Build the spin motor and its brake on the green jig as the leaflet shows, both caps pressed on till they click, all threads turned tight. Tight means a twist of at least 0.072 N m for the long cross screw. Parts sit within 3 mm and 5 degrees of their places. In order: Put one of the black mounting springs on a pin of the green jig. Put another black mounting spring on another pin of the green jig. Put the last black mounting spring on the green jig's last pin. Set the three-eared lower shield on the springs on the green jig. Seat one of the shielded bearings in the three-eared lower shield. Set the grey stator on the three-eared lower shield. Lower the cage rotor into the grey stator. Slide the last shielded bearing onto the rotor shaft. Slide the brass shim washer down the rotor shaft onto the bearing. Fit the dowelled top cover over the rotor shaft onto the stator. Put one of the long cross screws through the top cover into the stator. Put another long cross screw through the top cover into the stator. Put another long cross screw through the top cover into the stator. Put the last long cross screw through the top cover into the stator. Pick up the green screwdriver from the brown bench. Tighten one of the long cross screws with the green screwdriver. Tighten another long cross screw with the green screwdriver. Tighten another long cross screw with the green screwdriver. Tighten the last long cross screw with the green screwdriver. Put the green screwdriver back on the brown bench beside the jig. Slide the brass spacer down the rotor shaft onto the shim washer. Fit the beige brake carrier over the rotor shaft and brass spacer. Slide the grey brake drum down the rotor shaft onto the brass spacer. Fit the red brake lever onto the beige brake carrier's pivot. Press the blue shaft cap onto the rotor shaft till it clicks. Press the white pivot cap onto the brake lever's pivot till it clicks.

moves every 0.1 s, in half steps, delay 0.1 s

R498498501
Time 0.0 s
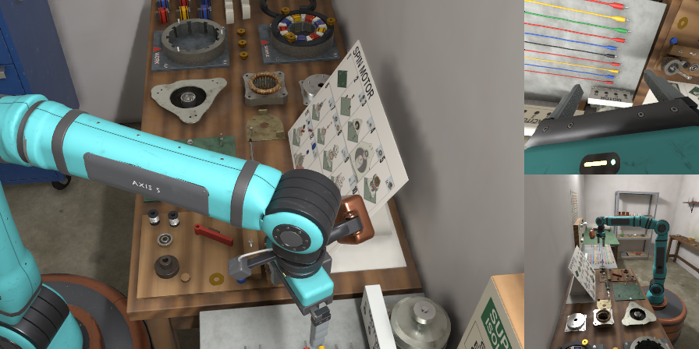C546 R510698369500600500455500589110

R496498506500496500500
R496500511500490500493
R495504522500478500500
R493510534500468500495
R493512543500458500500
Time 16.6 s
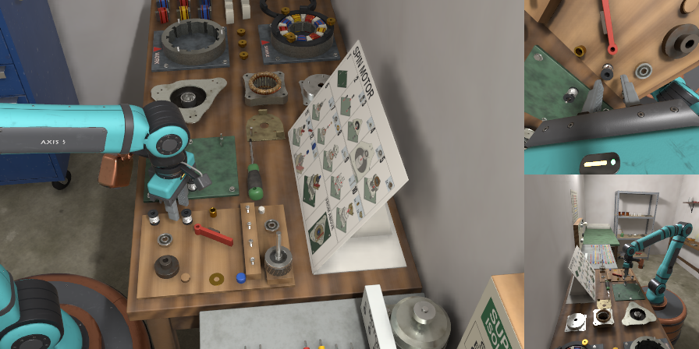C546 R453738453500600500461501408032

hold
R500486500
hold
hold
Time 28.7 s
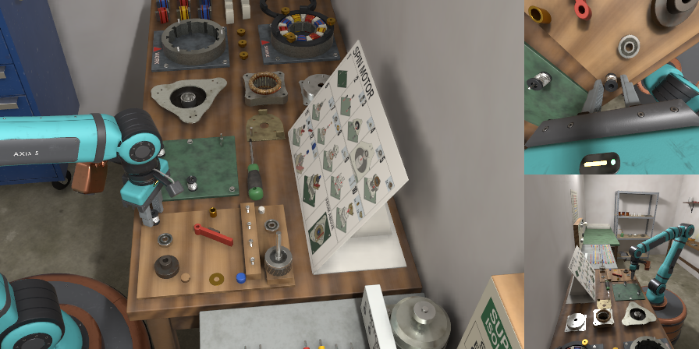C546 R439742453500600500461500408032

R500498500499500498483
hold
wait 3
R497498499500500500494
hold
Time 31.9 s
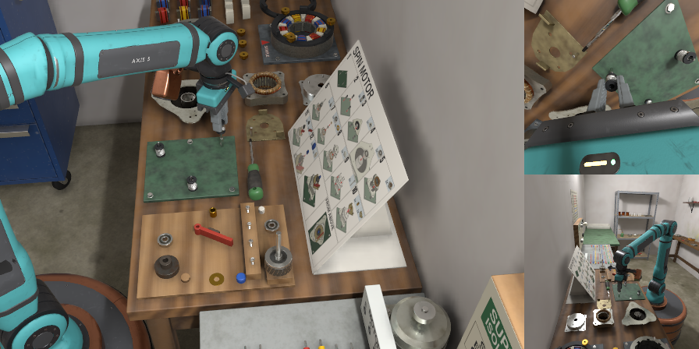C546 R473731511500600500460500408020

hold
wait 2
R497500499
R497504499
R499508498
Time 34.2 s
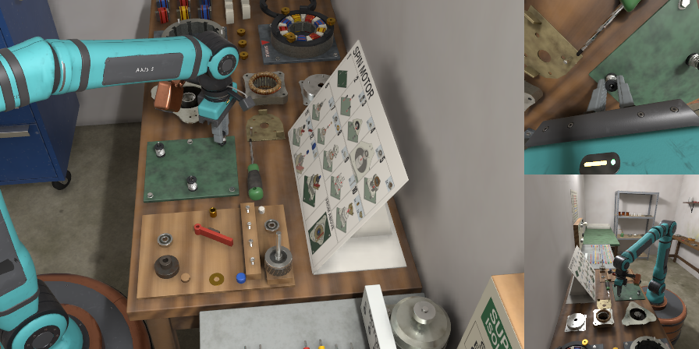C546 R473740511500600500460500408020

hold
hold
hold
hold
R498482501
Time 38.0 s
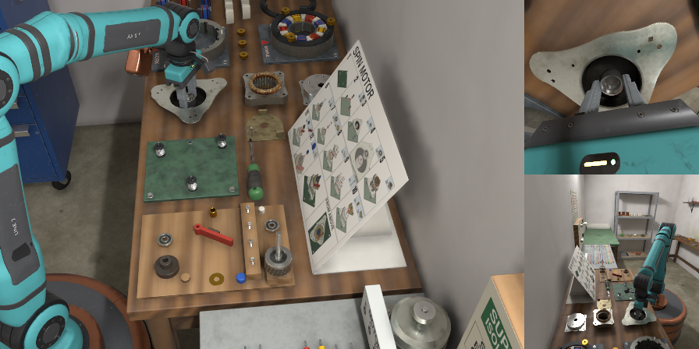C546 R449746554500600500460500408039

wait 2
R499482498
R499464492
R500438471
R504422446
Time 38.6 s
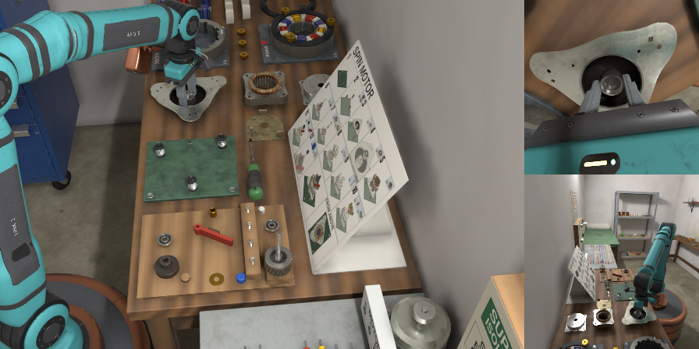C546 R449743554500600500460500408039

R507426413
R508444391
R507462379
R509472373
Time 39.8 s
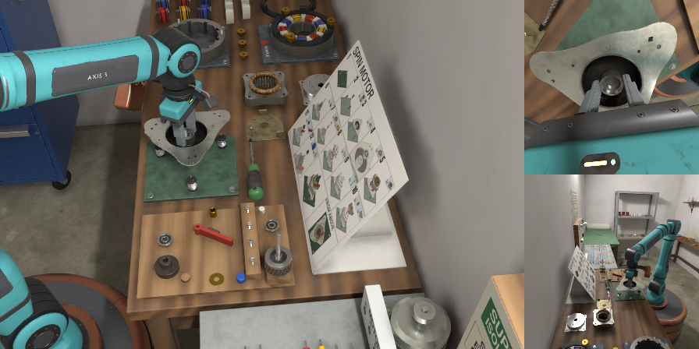C546 R454731500500600501460501408039

R499534487
R500520496
R499508498
hold
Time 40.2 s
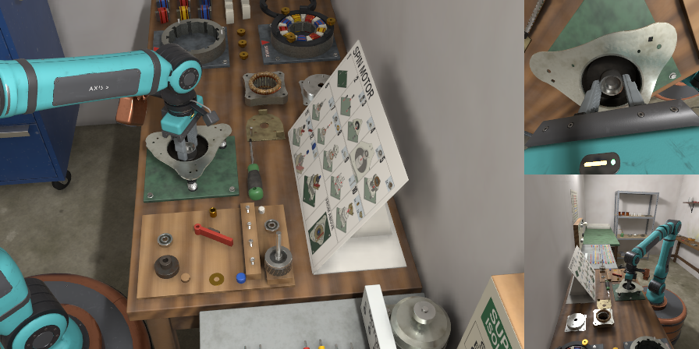C546 R454737497500600500460500408039

hold
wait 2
R498500501
R498504501
R498508501
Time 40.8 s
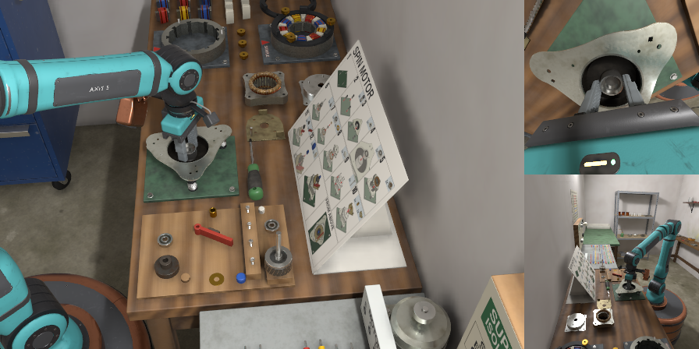C546 R454738497500600500460500408039

R500510500
R500510500
R499510498
R497510499
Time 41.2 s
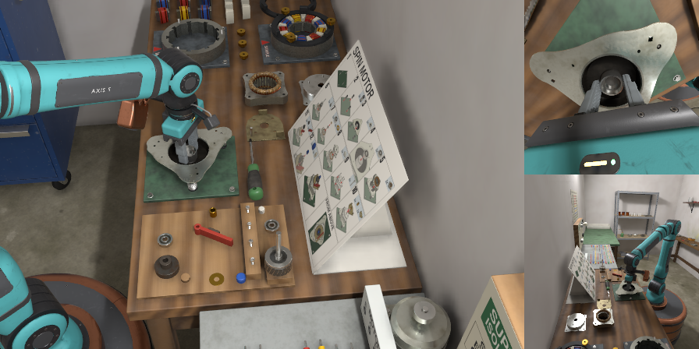C546 R454740497500600500460500408039

R497510499
R499508498
hold
hold
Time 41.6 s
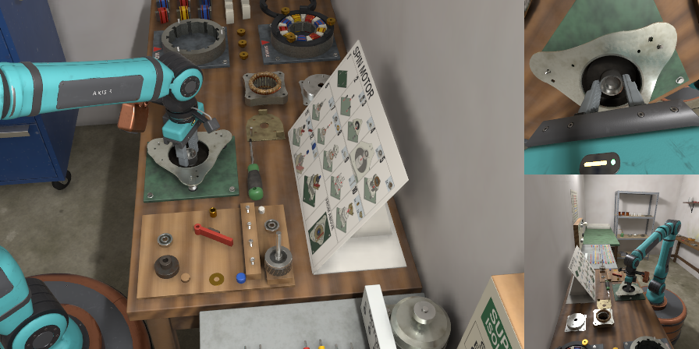C546 R454742497500600500460500408039

hold
R497500499499498498511
hold
hold
R499498498500500500500
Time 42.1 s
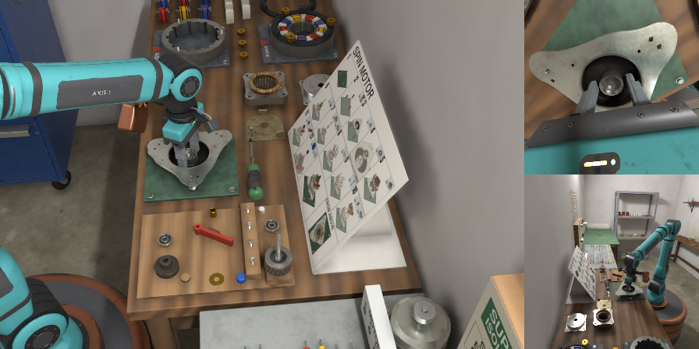C546 R454743497500600500461500408050

hold
hold
R500482500
R497460499
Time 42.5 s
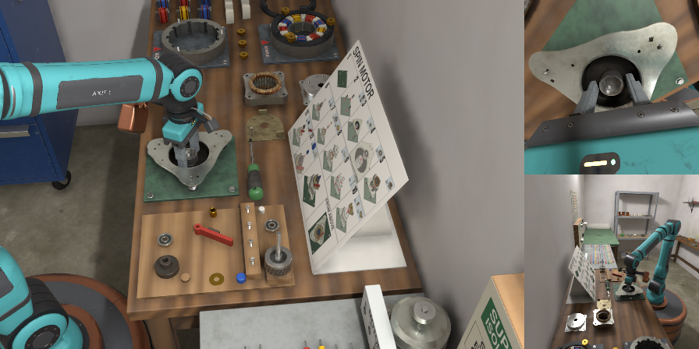C546 R454743497500600500461500408050

R498424496
R497398488
R494396461
R487412427500498500497
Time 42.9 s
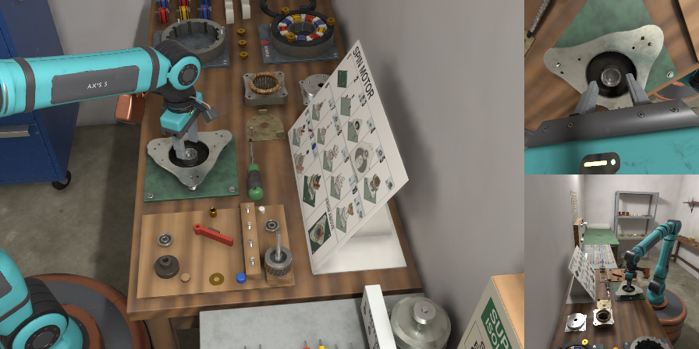C546 R454733497500600500461500408050

R482446396500496500500
R480472377500494500500
R479492369500494500500
R477500366498494501497
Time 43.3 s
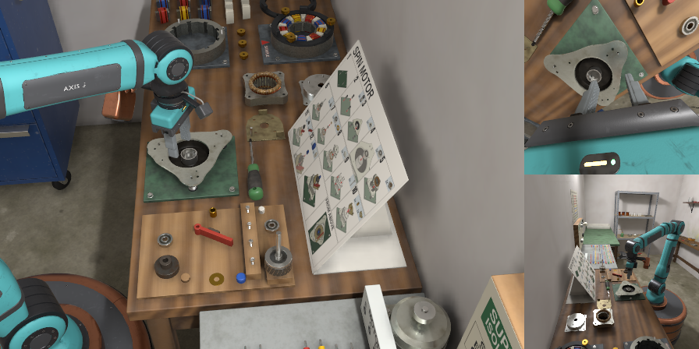C546 R452721482500600501463501407047

R477502366497496499500
R477504366497496499500
R478512367497496499500
R479526374497496499500
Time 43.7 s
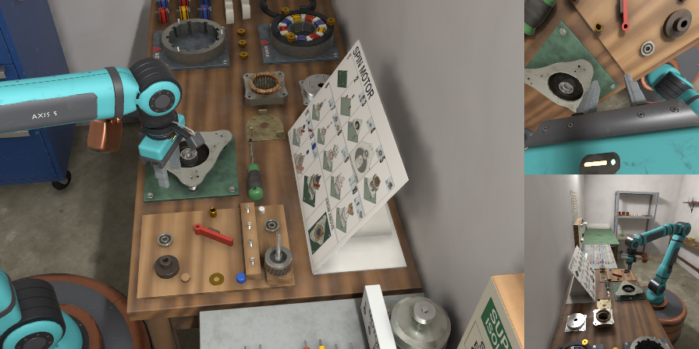C546 R449721460500600501466501406044

R481558399497496499500
R487584427497496499497
R493588459
R496572480
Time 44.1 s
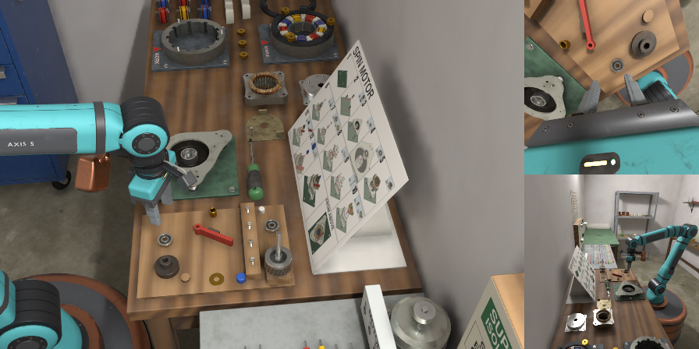C546 R446729442500600501468501405044

R497546493
R499524498
R500510500
hold
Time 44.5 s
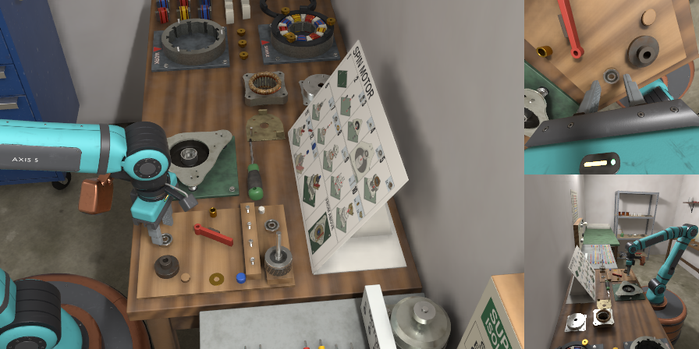C546 R446739439500600500469500405041

hold
hold
R497508499
R497520499
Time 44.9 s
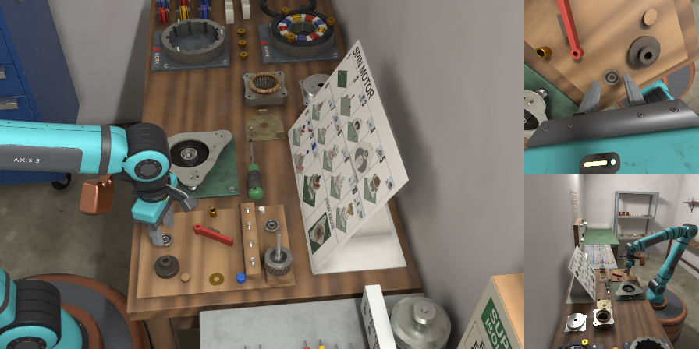C546 R446740439500600500469500405041

R497528499
R499528498
R499520498
hold
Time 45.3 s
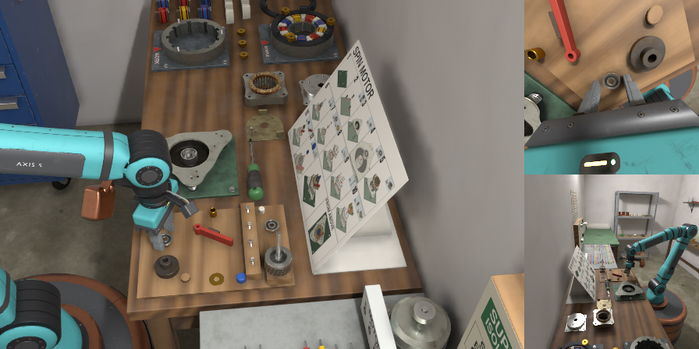C546 R446744439500600500469500405041

hold
hold
R498498501500500500483
hold
hold
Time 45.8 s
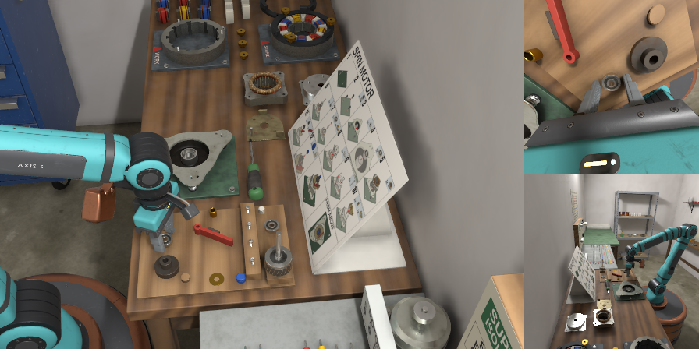C546 R446745439500600500469500405038

hold
hold
R499498498500500500491
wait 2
R498480501
R499460507
R502432530502500504500
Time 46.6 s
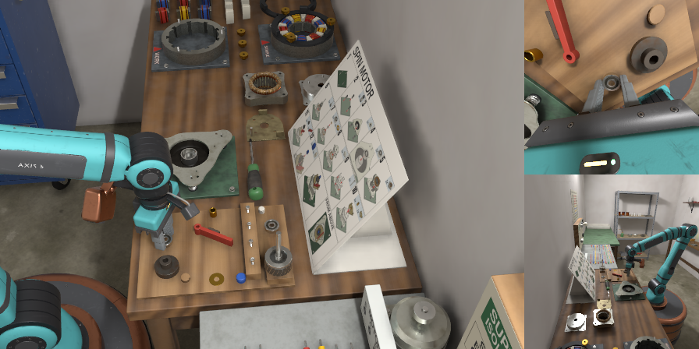C546 R446745439500600500469500405030

R508418558502500505500
R513424588504500509500
R517440611505500511500
R519454625506500513500
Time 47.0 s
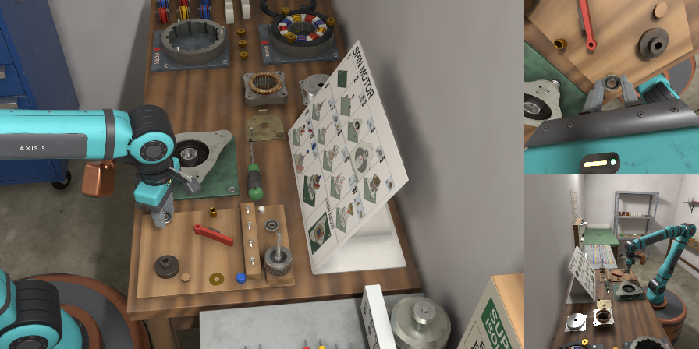C546 R447733447498600500469500405030

R519462632507500515500
R518464634507500515500
R517466632507500515500
R517470632506500513500
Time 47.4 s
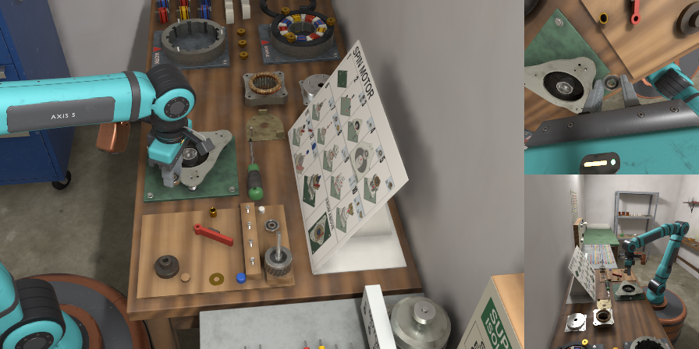C546 R450726469490599502468499405030

R517480631508500512500
R515518612507500510500
R512556586506500508500
R508572551
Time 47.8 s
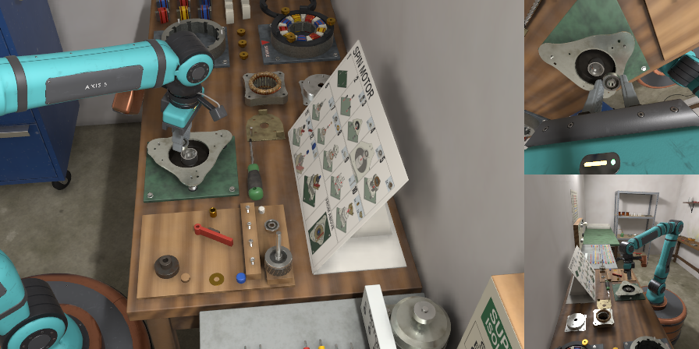C546 R453723491483598505468499405030

R502566525
R499542507503500501500
R498524501
R499510498
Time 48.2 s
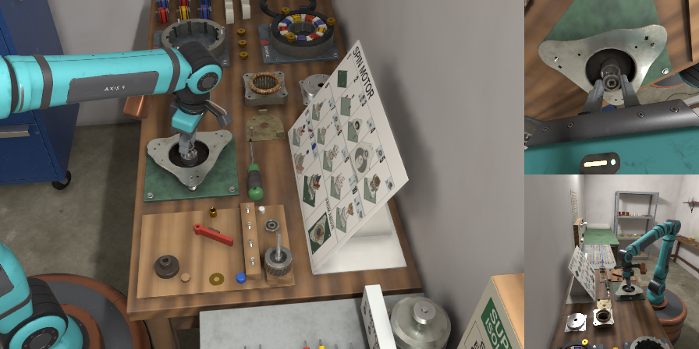C546 R454734497481598507468500405030

R499504498
hold
hold
hold
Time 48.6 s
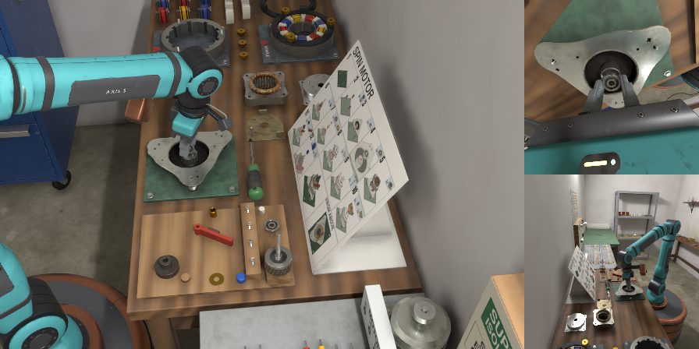C546 R454736497481598507468500405030

R500504500499500498500
R500506500498500496500
R500508500
R499504498
R501502497
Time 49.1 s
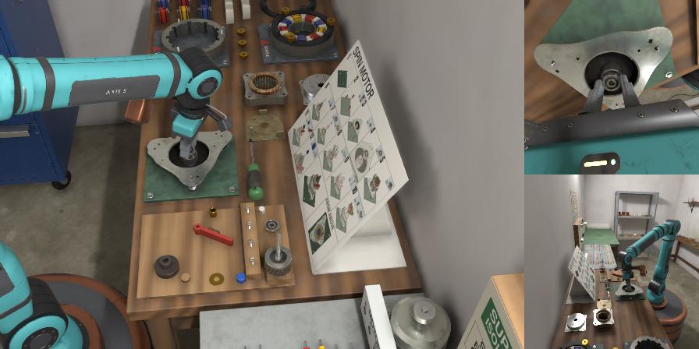C546 R454737498482598506468500405030

R503500497
R503500497498500496500
R503500497497500493500
R501500497496500486500
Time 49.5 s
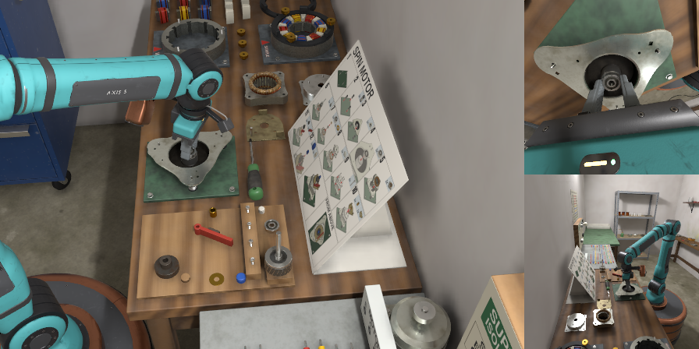C546 R455737497482598506468500405030

R502500499494500483500
R500500500494500481500
R500500500494500481500
R499502498494500481500
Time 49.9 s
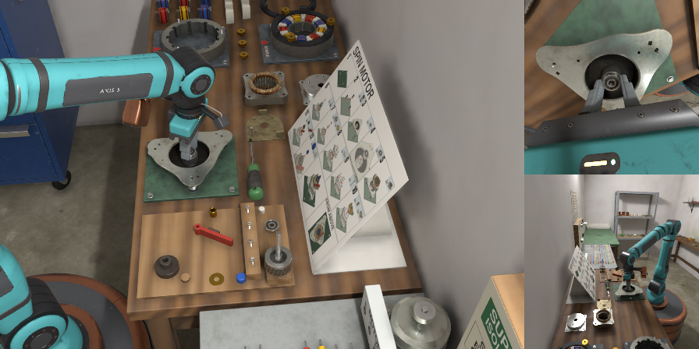C546 R455738497491600503468500405030

R499502498494500483500
R499502498497500488500
R497502499
hold
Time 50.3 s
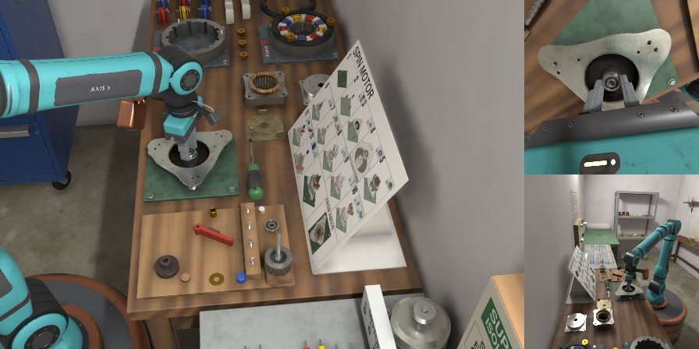C546 R455738497501600500468500405030

R499500498499500498500
hold
hold
hold
